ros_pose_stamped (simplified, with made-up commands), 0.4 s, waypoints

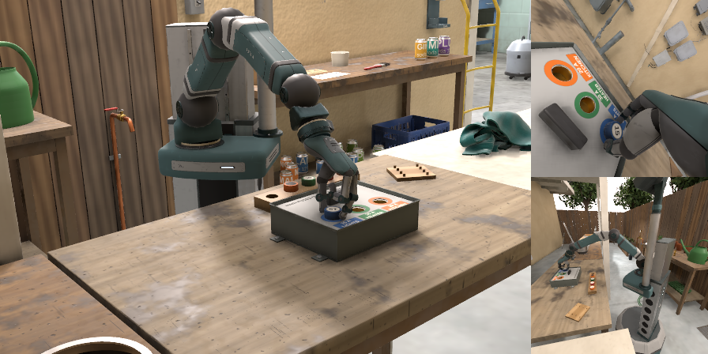R 617 443 75, 16 -12 -98, 60 80 0, 20, tips 15 22 124, 15 71 125, 6 43 74. Base. Camera 1771 571 511, -93 -21 -30, -21 98 -3
pose: {position: {x: 0.6167, y: 0.4425, z: 0.0748}, orientation: {x: 0.312, y: 0.945, z: -0.033, w: 0.098}}
gripper: {position: 0.0202}
thumb: {thumb_x: 0.0154, thumb_y: 0.0222, thumb_z: 0.1239}
index: {index_x: 0.0151, index_y: 0.0713, index_z: 0.1250}
middle: {middle_x: 0.0064, middle_y: 0.0434, middle_z: 0.0742}
base: {forward: 0.0000, left: 0.0000, turn_left: 0.000}

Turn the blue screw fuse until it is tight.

pose: {position: {x: 0.6172, y: 0.4427, z: 0.0744}, orientation: {x: 0.324, y: 0.941, z: -0.031, w: 0.089}}
gripper: {position: 0.0029}
thumb: {thumb_x: 0.0159, thumb_y: 0.0317, thumb_z: 0.1225}
index: {index_x: 0.0161, index_y: 0.0612, index_z: 0.1236}
middle: {middle_x: 0.0064, middle_y: 0.0436, middle_z: 0.0737}
